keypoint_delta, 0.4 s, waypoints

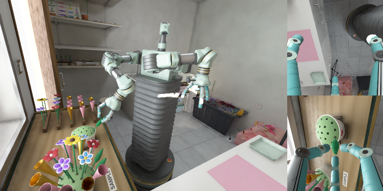R -207 420 680, -55 82 -14, 84 54 -10, 27, tips 0 -21 146, 18 11 146, -19 11 146. L 324 266 697, 0 100 0, -79 0 61, 142, tips 0 82 147, 71 -41 147, -71 -41 147. Base. Camera 591, 3 36 93, 100 -8 0

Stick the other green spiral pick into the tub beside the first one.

R478443563517515484531513504t500498500i502501501m498501500 L500500501501500499501500499 B500500500
